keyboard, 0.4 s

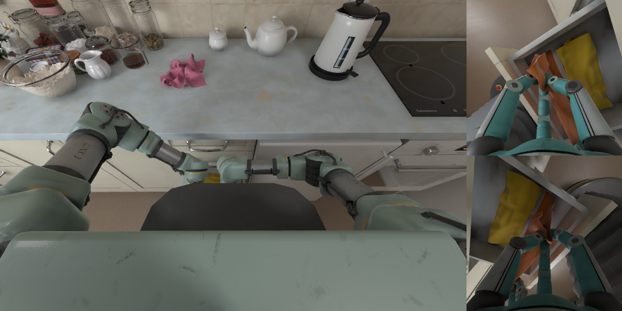R -11 759 261, 0 100 4, 0 4 -100, 0, tips 0 -3 148, 9 8 148, -6 4 148. L -190 759 260, -28 96 3, 0 -3 100, 2, tips 0 7 148, 8 -5 147, -8 -6 148. Base. Head 0 60. Camera 1386, 0 87 50, 100 0 0

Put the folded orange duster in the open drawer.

R> f21 s16 k6 z55 L> d1 f20 s17 k5 q2 z50
